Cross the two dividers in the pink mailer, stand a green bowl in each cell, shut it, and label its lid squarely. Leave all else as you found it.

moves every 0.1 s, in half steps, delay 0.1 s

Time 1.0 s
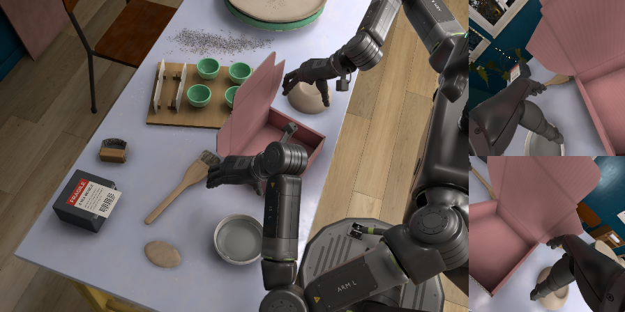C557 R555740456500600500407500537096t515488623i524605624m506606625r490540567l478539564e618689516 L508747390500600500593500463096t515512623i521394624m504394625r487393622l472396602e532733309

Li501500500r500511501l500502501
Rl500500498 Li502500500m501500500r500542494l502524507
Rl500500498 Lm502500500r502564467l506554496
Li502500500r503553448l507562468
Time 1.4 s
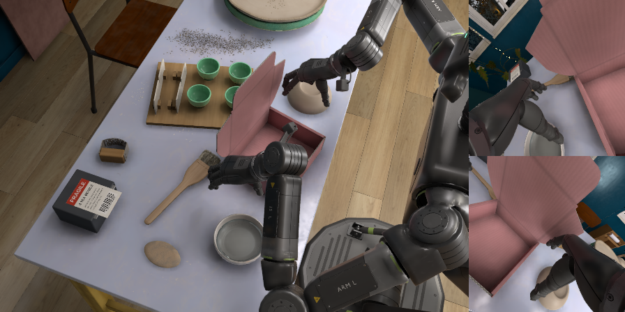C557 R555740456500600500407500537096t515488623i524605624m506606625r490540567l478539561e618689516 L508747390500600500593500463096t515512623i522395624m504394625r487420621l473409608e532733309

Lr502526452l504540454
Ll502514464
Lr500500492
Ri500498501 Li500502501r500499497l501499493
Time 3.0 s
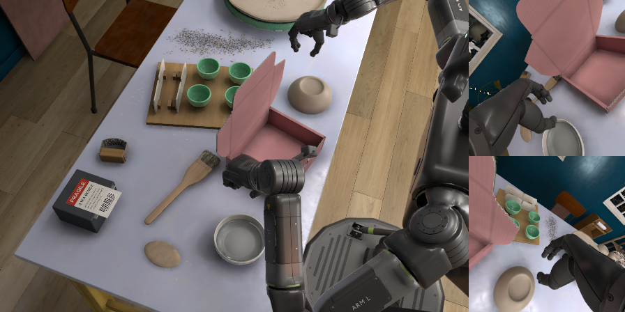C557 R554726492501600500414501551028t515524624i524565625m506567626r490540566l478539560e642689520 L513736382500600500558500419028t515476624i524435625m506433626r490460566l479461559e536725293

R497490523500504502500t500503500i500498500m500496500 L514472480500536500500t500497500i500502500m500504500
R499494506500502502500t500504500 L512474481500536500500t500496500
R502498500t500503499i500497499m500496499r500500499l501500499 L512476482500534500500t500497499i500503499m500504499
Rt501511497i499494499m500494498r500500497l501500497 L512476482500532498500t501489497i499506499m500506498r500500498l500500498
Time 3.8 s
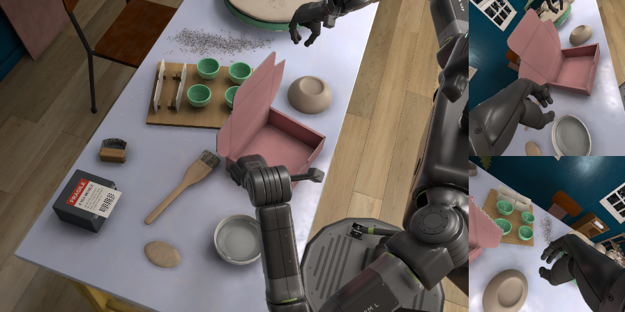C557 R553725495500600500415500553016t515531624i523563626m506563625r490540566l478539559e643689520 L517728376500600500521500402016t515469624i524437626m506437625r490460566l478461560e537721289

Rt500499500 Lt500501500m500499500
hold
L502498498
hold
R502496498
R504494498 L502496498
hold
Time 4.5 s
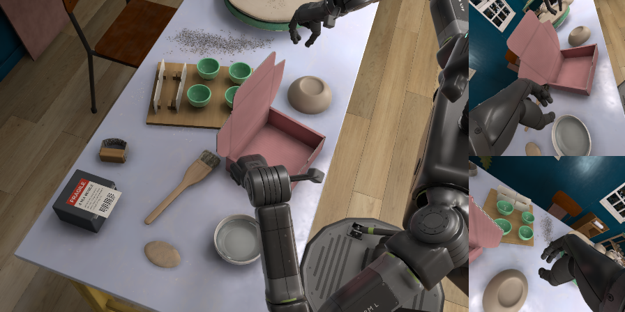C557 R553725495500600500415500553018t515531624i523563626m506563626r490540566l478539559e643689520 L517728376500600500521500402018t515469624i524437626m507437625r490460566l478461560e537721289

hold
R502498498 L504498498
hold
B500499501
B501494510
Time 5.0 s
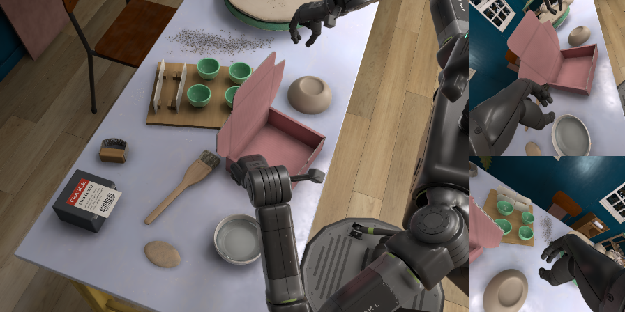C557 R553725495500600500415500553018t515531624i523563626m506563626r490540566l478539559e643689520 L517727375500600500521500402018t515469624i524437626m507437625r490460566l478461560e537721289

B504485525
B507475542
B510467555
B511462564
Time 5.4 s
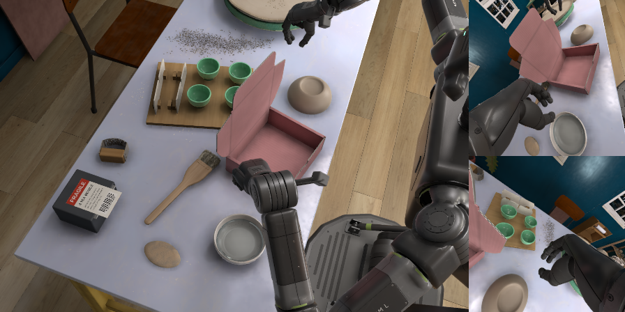C557 R547724494500600500412499547018t515531624i523563626m506563626r490540566l478539559e635689526 L519727372500600500528500404018t515469624i524437626m507437625r490460566l478461560e544721289

B512458570
B513458570
B512461566
B510467557
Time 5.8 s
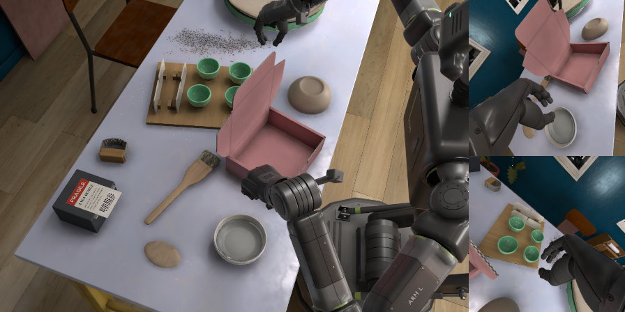C557 R525725493500600500403500526018t515531624i523563626m506563626r490540566l478539559e600689544 L524727368500600500548500412018t515469624i524437626m507437625r490460566l478461560e570721291

B507474544
B505483528
B502493512
hold
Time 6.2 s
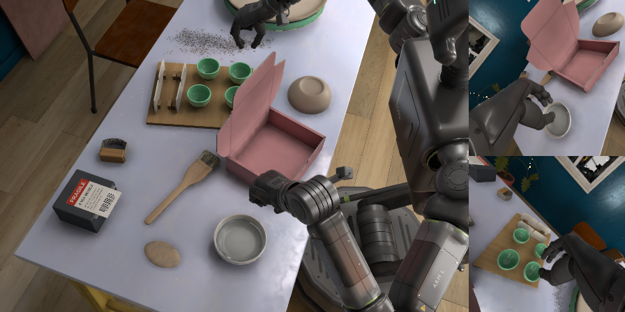C557 R514725490500600500401500515018t515531624i523563626m506563626r490540566l478539559e587689548 L527727366500600500558500418018t515469624i524437626m507437625r490460566l478461560e580721294

hold
hold
hold
hold
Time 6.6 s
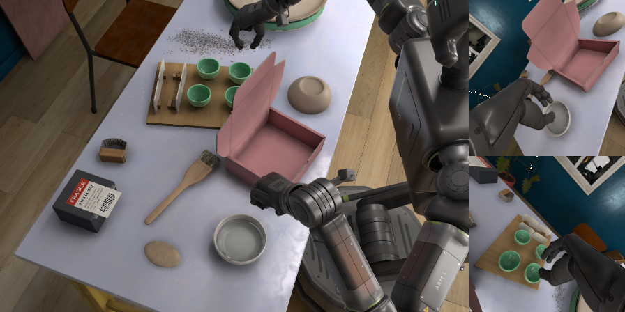C557 R514724489500600500401500515018t515531624i523563626m506563626r490540566l478539559e586689548 L528727365500600500558500418018t515469624i524437626m507437625r490460566l478461560e580721294

hold
hold
hold
R490504499t500503499i500498499m500498499 L502500500
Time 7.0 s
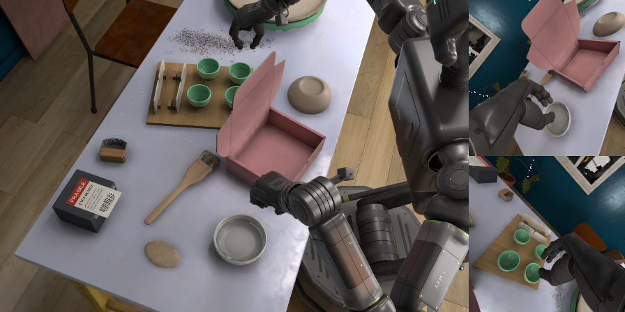C557 R514725489500600500401500515018t515531624i523563626m506563626r490540566l478539559e586689548 L527727365500600500558500418018t515469624i524437626m507437625r490460566l478461560e580721294

R474512501t500508498i500495498m500496498r500500498l501500499 L500500500
R450522502500498500500t500503499i500498499m500498499r500500499l501500500 L498500502
R430532500500496500500t501507498i500496499m500497499r500500498l500500499 L498500502
R415540500500496500500t501512496i499494499m500495498r500500497l500500497
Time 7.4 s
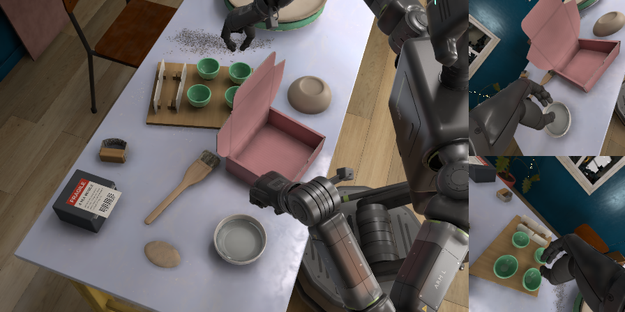C557 R503729490500600500401500513009t515536623i523560624m506560624r490540565l479539559e581690545 L527728366500600500558500418018t515469624i524437626m507437625r490460566l478461560e579721294

R409542500500496502500t502515495i499493498m500493497l501500497
R408542503500496502500t501510497m500495498r500500497l501501497e446506466
R408542503500496502500t499488504i501506502m500505503r500500502l500500502e447504464
R408542503r500500502
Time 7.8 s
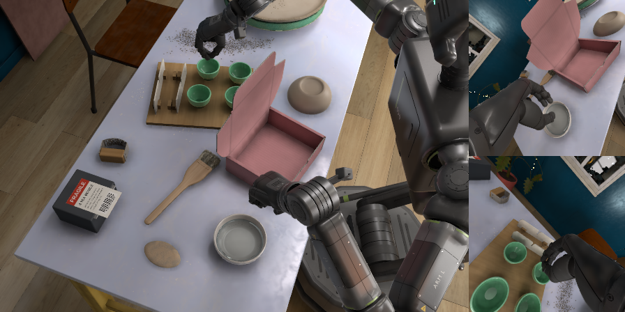C557 R484739490501600500401501510000t516545621i523556624m506555623r490540562l479540556e569691538 L527728366500600500558500418018t515469624i524437626m507437625r490460566l478461560e579721294

R414544502500498502500l500500503
R430542500500496502500r500500502l500500502
R448536500
R472526501
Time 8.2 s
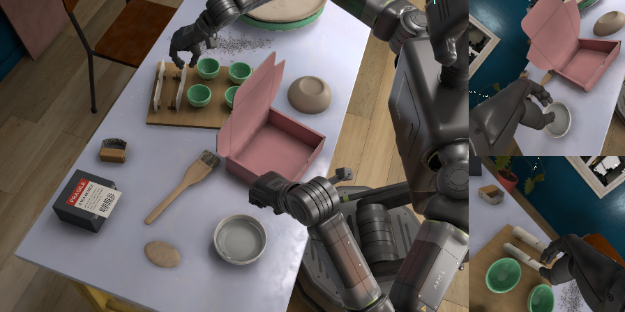C557 R468748490501600500400501508013t515533624i524561625m506561625r490540565l478539559e560695530 L527728366500600500558500418018t515469624i524437626m507437625r490460566l478461560e580721294

R490518499
R498506500
R500500500
hold
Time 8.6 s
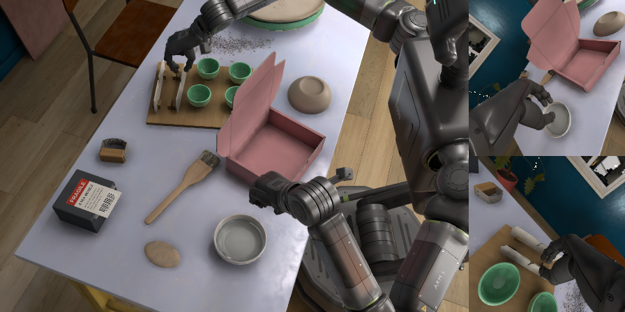C557 R466751490500600500400500508013t515533624i524561625m506561625r490540566l478539559e559697529 L527728366500600500558500418018t515469624i524437626m507437625r490460566l478461560e580721294

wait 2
R504502502
R504508502500502500500
R502516504
R502522502500502500500
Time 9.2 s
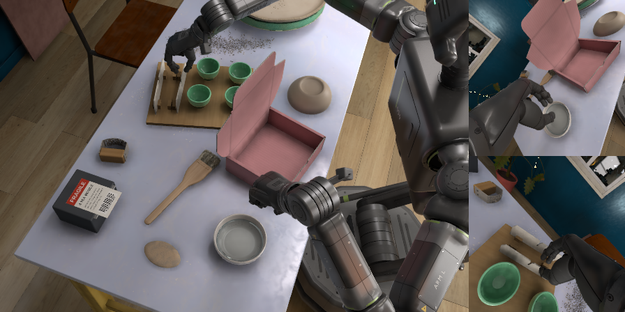C557 R467752491500600500400500509013t515533624i524561625m506561625r490540566l478539559e559697529 L527728366500600500558500418018t515469624i524437626m507437625r490460566l478461560e580721294

R502526502500502500500
R502526502
R502524502
R502518500t500502500i500497500m500497500
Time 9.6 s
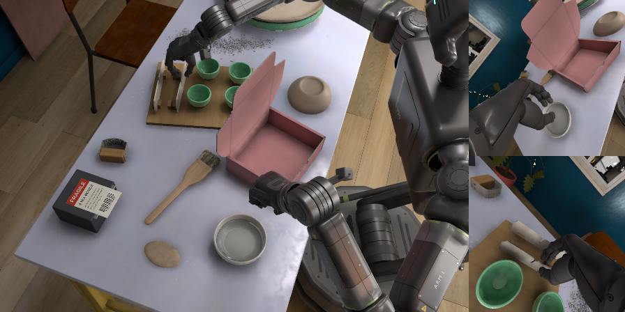C557 R467758491500600500401500510013t515533624i524561625m506561625r490540566l478539559e559700529 L527728366500600500558500418018t515469624i524437626m507437625r490460566l478461560e580721294

R502510500t500504500i500495500m500495500
R502504500t500504500i500495500m500495500
Rt500504500i500494500m500495500e498494498
Rt500504500i500494500m500495500
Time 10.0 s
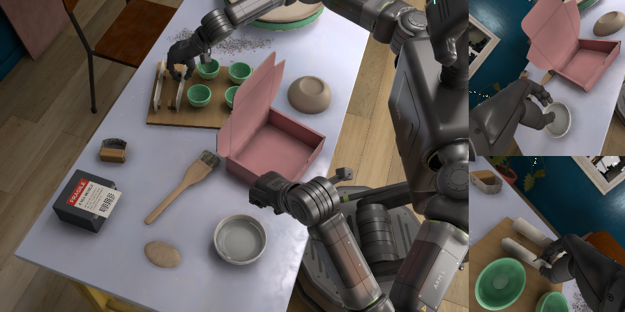C557 R467761491500600500401500510005t515536624i524557626m506556626r490540566l478539559e559701529 L527728366500600500558500418018t515469624i524437626m507437625r490460566l478461560e580721294

R502498500t500504500i500494500m500495500
Rt500501500i500497500m500498500
Rt500504498i499498498m500498498
Rt501509496i498497497m500497497r500501498l501500498
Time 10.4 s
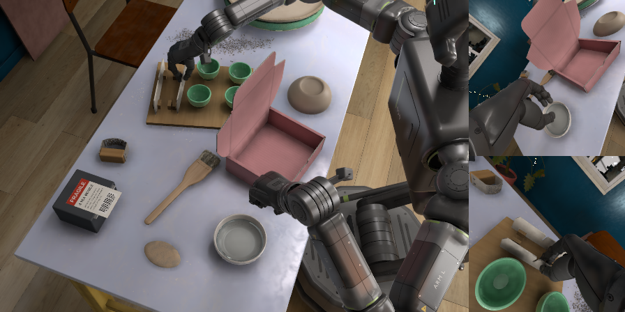C557 R467761491500600500401500510000t515537625i524552626m506553626r490540566l478539559e559700529 L527728366500600500558500418018t515469624i524437626m507437625r490460566l478461560e580721294

Rt501513495i498496497m500496497r500500497
Rt501511496l501501497
Ri499494498r500500497
Rt501509497r500500497l501500498
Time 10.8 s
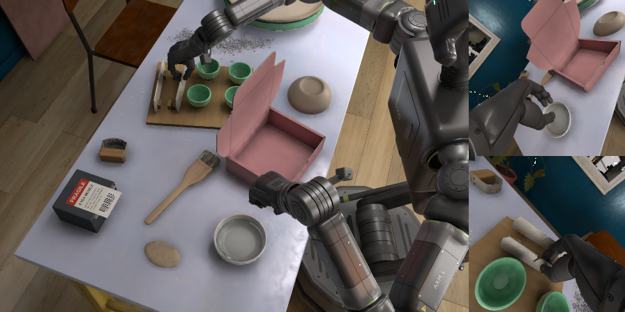C557 R467761491500600500401500510000t515539623i523553625m506553625r490540563l479540557e559700529 L527728366500600500558500418018t515469624i524437626m507437625r490460566l478461560e580721294

R502496500l500500498
R502490500r500500497l500500498 L498492504504498498500
R502480500 L495484509509498495500
R500462500r500501497l500501498 L490474517519496490500
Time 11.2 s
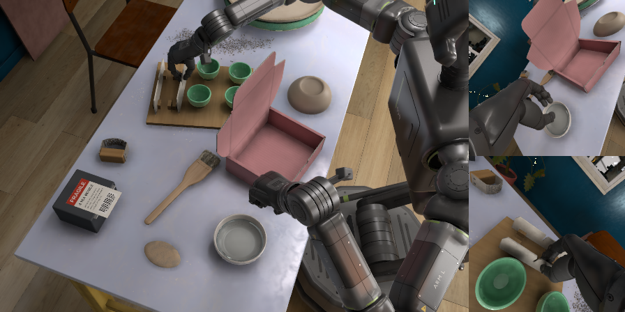C557 R467760491500600500401500510000t515539623i524553625m506553625r490540560l479540555e559700529 L527727366501600501558500419018t515469624i524437626m507437625r490460566l478461560e579721294

R502444500 L485466524526492485500
R504426498498500500500 L481460528530492482500
R507412493496500500500i499495499r500501498l500501498 L479458531532492482500
R516410484488500503500e509470509 L479458531532490482500
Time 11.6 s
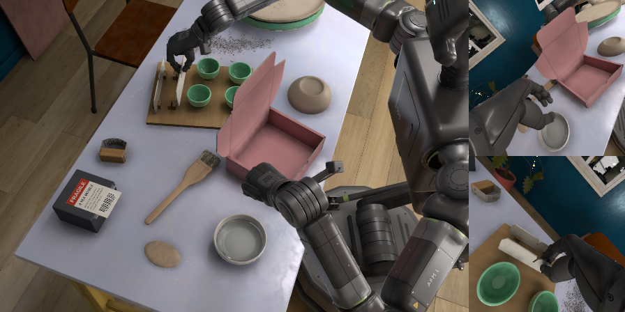C557 R467750491500600500401500510000t515539623i524552625m506553625r490541558l478541553e559696530 L524721371510598518562508422018t515469624i524437626m507437625r490460566l478461560e575722298

R525418475480500504500e518474516 L481458530532490480500
R532426464473500507500i498495498r499502499e525482521 L481458530532492480500
R537434455467502508500 L481458530532492482500
R541436451463500508500 L482458532532490482500
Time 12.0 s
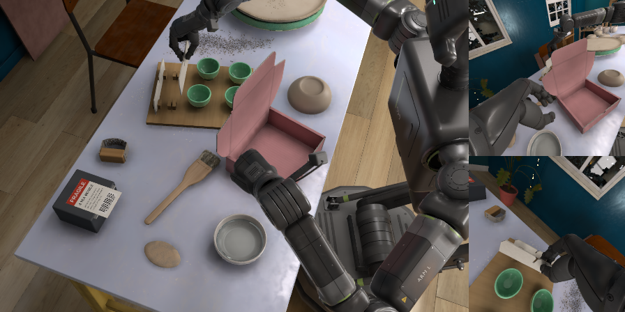C557 R472731484496599484401497511000t515539623i524552626m506553625r490542556l478542551e565691535 L519711380523587544570517430018t515469624i524437626m507437625r490460566l478461560e569724304

R543436451463500508500 L482460532532490480500
R541438451465500508500 L481460530532490480500
R540438449463500510500 L481460530534490482500
R541438451463500510500 L481462530532492482500
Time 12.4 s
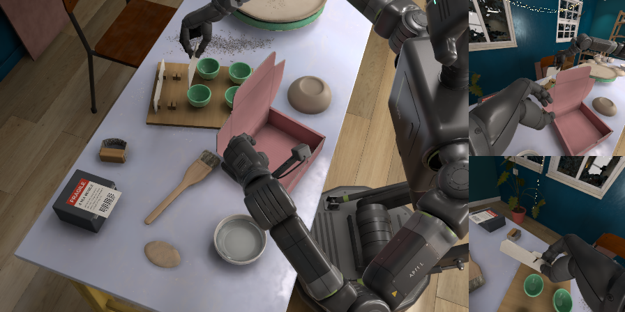C557 R480718472489590458401494512000t515539623i523553626m506553625r490543556l478542551e571691539 L515702387531570565577522440018t515469624i524437626m507437625r490460566l478461560e565727308

R543438451463500508500 L482462532532492480500
R541440451465500508500 L484460532532490482500
R540440449465500508500e517494510 L484460532534490482500
R540438449463500508500 L484462532532490482500
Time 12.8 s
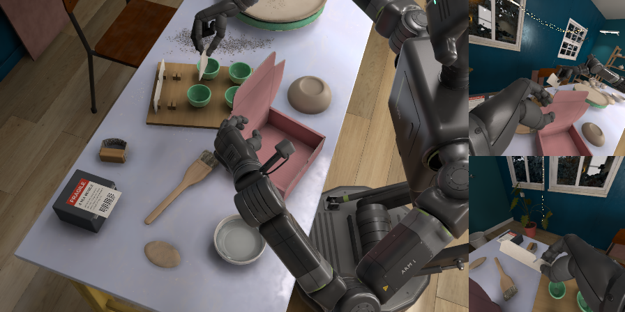C557 R487706463484577439401491514000t515539623i523553626m506553625r490543556l478542551e575692542 L511694394534551579583523449018t515469624i524437626m507437625r490460566l478461560e563730312

R540440449463500510500 L484462532532490480500
R540442449463500510500 L484462532532490480500
R540440449465500508500 L484462534532492482500
R540440447465500508500 L484462534532492482500
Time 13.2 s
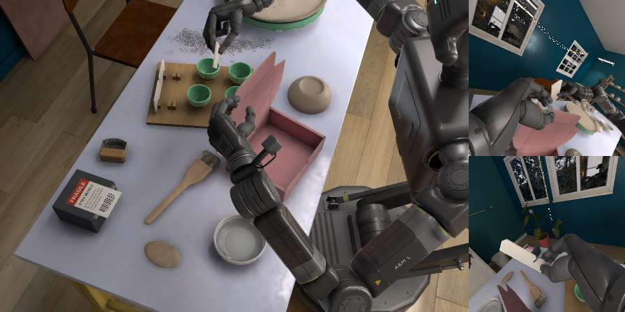C557 R495693451478557421402488518000t515539623i523553626m506553625r490543556l478542551e578692544 L507685401533526591589522461018t515469624i524437626m507437625r490460566l478461560e561733318

R540440447465500510500 L484462534532490480500
R538444449465500510500 L486464532532490482500
R535450456469500508500 L487466530530492484500
R526462465476500505500 L491474523523494487500
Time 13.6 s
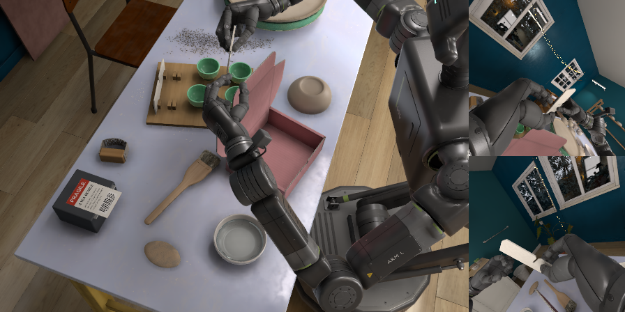C557 R503680440475534409403486521000t515539623i523553626m506553625r490543556l478542551e576694543 L503677409529499596594517471018t515469624i524437626m507437625r490460566l478461560e559737325

R517474476484500504500 L496482515513496490500
R511486487 L500490504507498495500
R506494495496500500500 L502494500
Re502494502
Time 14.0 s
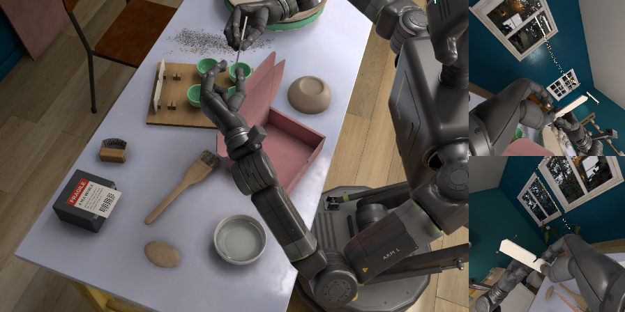C557 R507674435474521406404486523000t515539623i523553626m506553625r490543556l478542551e573696541 L501672413526486596596513476018t515470624i524437626m507437625r490460566l478461560e558739328

hold
hold
L506498503502496500500
L509502509506494497500
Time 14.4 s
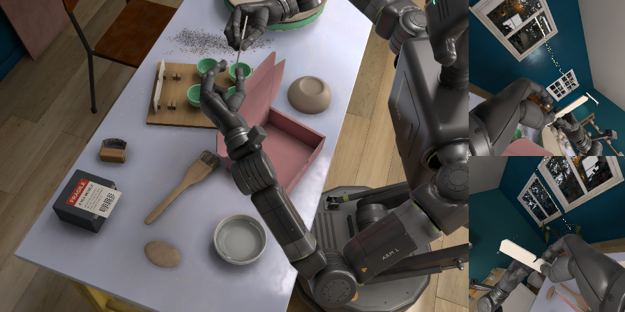C557 R507674435474521406404487523000t515539623i523553626m506553625r490543556l478542551e573695541 L501672413526486596596513476018t515470624i524437626m507437625r490460566l478461560e558739328

L514504517509492495500
L519504522511490495500
L519498526512492497500
L515494526510494497500t500497500i500504500m500503500e499508512
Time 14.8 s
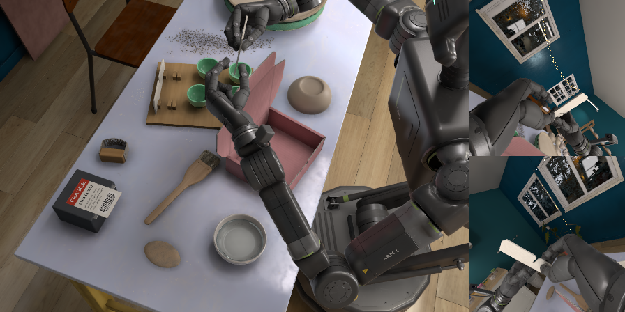C557 R507674435474521406404487523000t515539623i523553626m506553625r490543556l478542551e573695541 L504673417519478596598512483018t515470624i524437626m507437625r490460566l478461560e560742329

L509492523t500495500i500506500m500505500
L506494515i500506500m500505500
L505496507t500495500i500507500m500506500
L504496504t500496500i500506500m500506500
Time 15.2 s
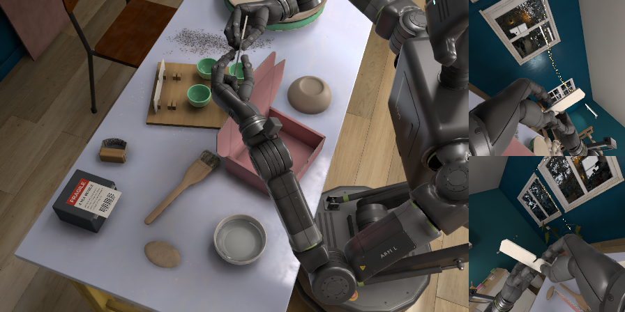C557 R507674435474521406404487523000t515539623i523553626m506553625r490543556l478542551e573695541 L505672421517475595598511486010t515466624i524442626m507441626r490460566l478461560e559743331

Lt500496500i500507500m500506500
Lt500496500m500506500
Lt500498499i499503499m500502499
Lt501491497i498505498m499503498r500500498l501500498
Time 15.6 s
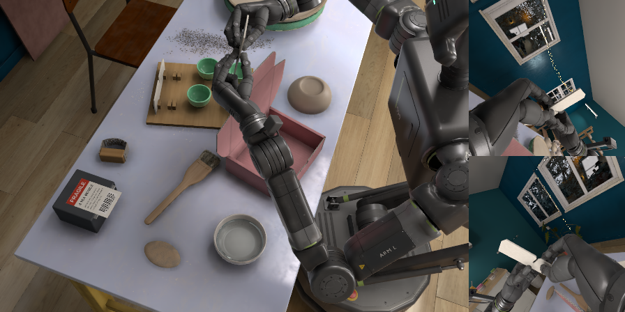C557 R507674435474521406404487523000t515539623i523552626m506553625r490543556l478542551e573695541 L505672422517475595598511486001t515463625i524447626m507447626r490460566l478461560e559743332

Lt501484494i498507497m499506496r500500497
Lt502482493i498508496m499507496l501500497
Li498509496m499508496r500500497l501500497
Lr500500497
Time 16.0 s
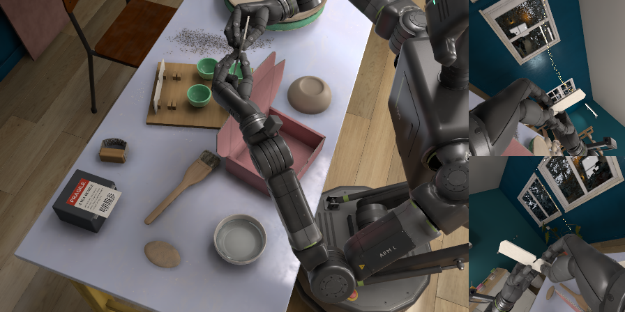C557 R507674435474521406404486523000t515539623i523552626m506553625r490543556l478542551e573695541 L505672422517475595598511486000t515461624i524448626m506447625r490460564l479461558e559743332

Ll500500498
Lm500508496r500500497l500500498
hold
Lr500499497l500499498
Rt501507498i500496498m499497499
Rt500502500i500499500m500499500 Lr500499497l500499498
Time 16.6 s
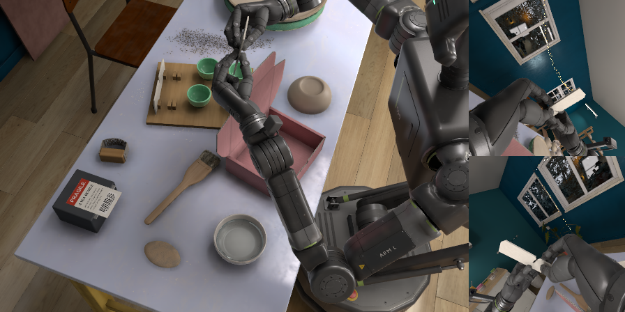C557 R507674435474521406404487523000t515539623i523552626m506553625r490543556l478542551e573695541 L505672422517475595598511486000t515461624i524448626m506447625r490459559l479460554e559743332

Rt500499500i500501500m500501500
Rt500499500i499501500
Rt500498500i499502500m500502500 Lr500499499l500499499
Rt500498500i500503500m500503500
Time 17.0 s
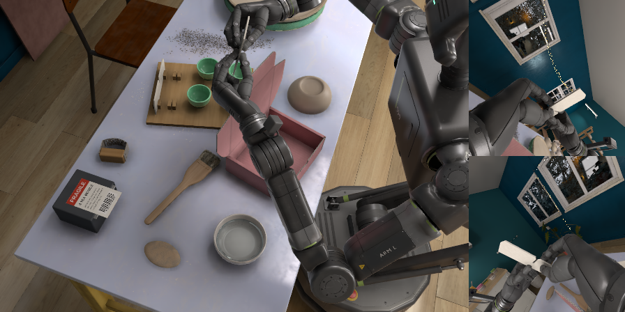C557 R507674435474521406404487523002t515537624i523553626m506554625r490543556l478542551e573695541 L505672422517475595598511486000t515461624i524448625m506447625r490459557l478459552e559743332

Rt500495500i500507500m500506500r500499501l500499501
Rt500495500i500507500m500506500r500499502l500500503 Lr499499499
Ri500505500r500498506l501498505
Rt500499500r500499504l501499503
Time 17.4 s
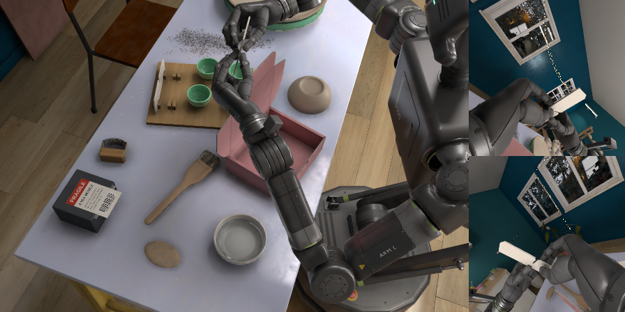C557 R507674435474521406404487523011t515533624i523559625m506559625r490542557l478541552e573695541 L505672422517475595598511486000t515461624i524448625m506447625r490458556l478458551e559743332

Rr501497504l501498505
Rr500498503
R502496500r500499503
R505496506r500500502l500500502
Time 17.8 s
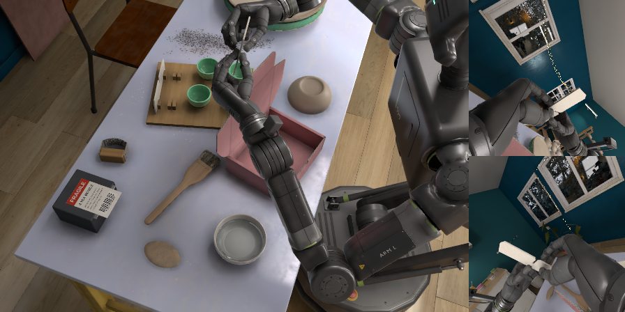C557 R507674435474521406404487523015t515532624i523561626m506561625r490539562l479539558e573695541 L505672422517475595598511486000t515461624i524448625m506447625r490457556l478458551e559743332

R506494515
R506496532504500500500r500501502 L505498493496502504500
R503502546508500499500 L511498487495506509500
R488520554514500496500 L515498476490510515500
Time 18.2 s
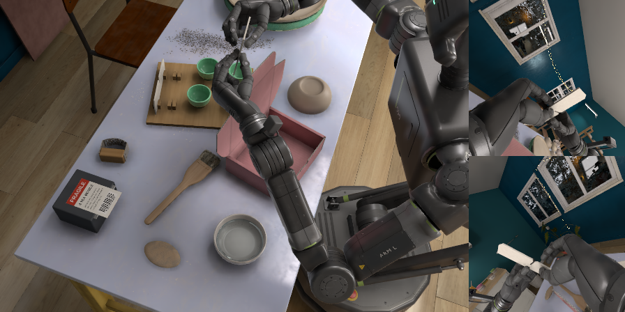C557 R507673438474522406404487523014t515532624i523561626m506561625r490539564l478539559e577694543 L505672422518476596598512485000t515461624i524448625m506447625r490457556l478458551e559742331

R468540556522498495500 L520500467486514520500
R452554554529498493500 L522502461485518524500
R446564555533498492500 L524504461483520528500
R444568553535498492500 L522508461483518528500
